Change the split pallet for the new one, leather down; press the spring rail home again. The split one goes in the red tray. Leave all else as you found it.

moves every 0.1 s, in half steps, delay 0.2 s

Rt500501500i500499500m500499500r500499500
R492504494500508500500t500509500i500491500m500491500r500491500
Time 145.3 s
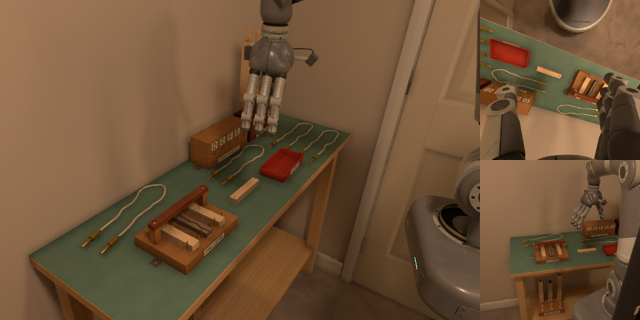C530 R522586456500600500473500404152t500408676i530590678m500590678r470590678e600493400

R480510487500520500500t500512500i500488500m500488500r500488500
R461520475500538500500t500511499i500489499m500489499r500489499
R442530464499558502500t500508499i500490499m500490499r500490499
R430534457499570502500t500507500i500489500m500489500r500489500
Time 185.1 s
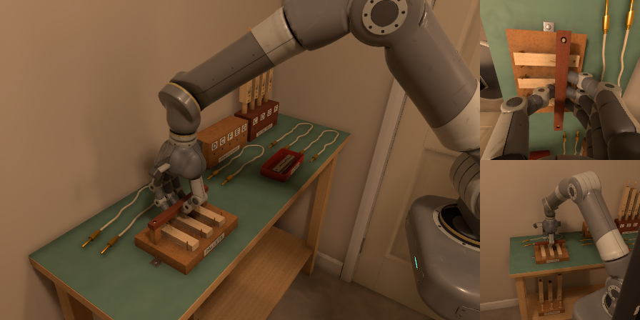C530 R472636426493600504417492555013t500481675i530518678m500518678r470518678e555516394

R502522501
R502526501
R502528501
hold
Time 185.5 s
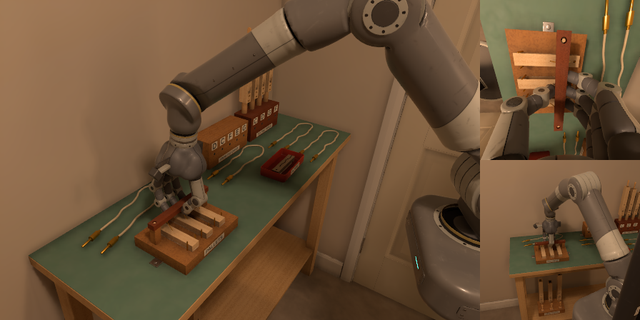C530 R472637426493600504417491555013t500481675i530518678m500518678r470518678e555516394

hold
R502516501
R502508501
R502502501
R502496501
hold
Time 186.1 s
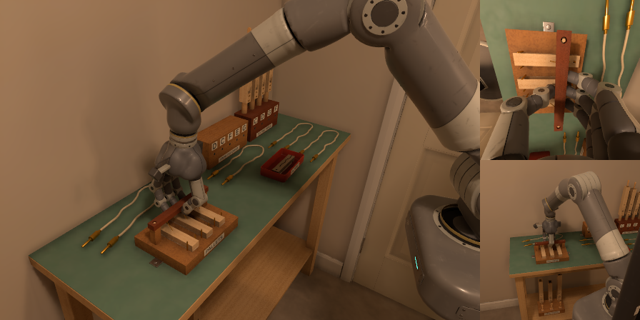C530 R472637426493600504417492555013t500481675i530518678m500518678r470518678e555516394

hold
R502498501t500515494i500492497m500492497r500492497
R502500501t500500499i500499500m500499500r500499500
Rt500499500i500501500m500501500r500501500
Rt500498500i500502500m500502500r500503500
R502498501t500497500i500504500m500504500r500504500
R500492500t500492500i500508500m500508500r500508500
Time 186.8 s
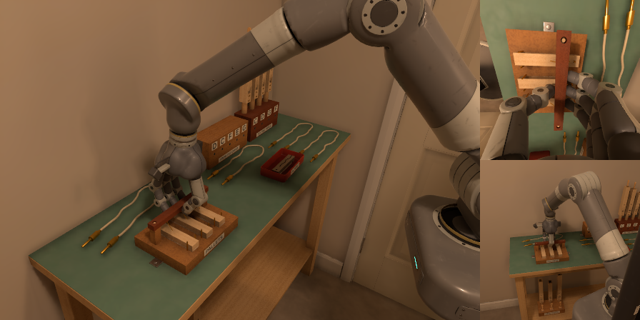C530 R472636426494600504417492555017t500479675i530520678m500520678r470520678e555516394

R500480500t500483501i500516500m500516500r500515500
R500468500t500479501i500520500m500520500r500519500
R500452500
R500438500t500490500
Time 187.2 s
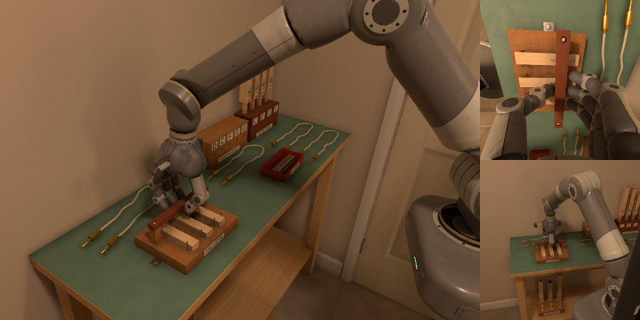C530 R472633426494600504417492555039t500469676i530531678m500531678r470531678e557514394

R500430500
R500434500
R500450500r500501500
R498468499t500499500
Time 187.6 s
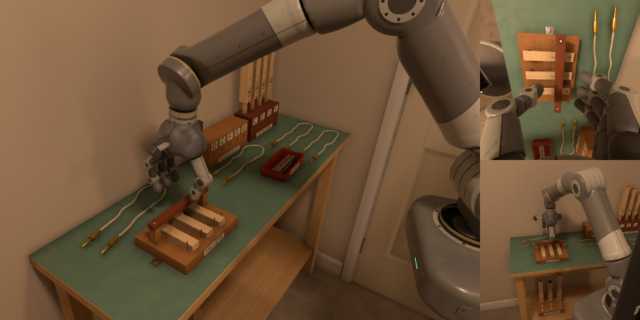C530 R472620426493600504417492555063t500456676i530543678m500543678r470542678e562510393

R498484499
hold
hold
hold
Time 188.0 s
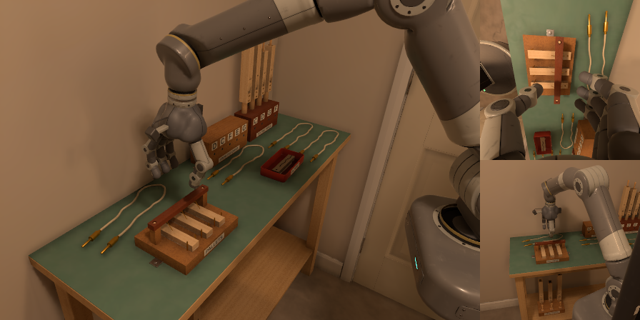C530 R472613426494600504417492555064t500455676i530543678m500543678r470543678e563509392

hold
hold
hold
hold
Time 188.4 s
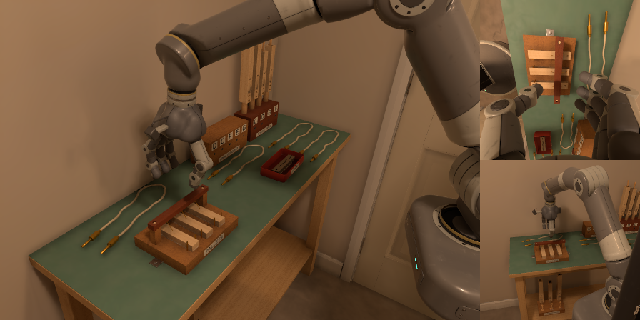C530 R472614426494600504417492555064t500455676i530543678m500543678r470543678e563509392

hold
hold
hold
hold
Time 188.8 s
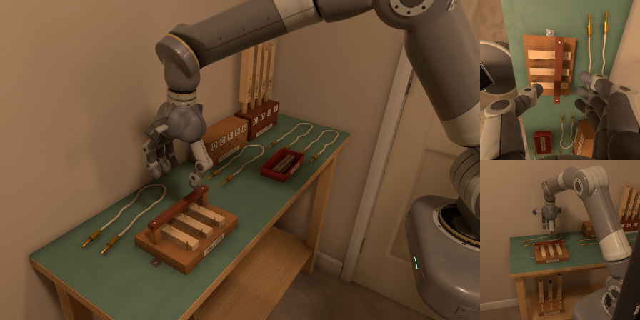C530 R472614426494600504417492555064t500455676i530543678m500543678r470543678e563509392

done
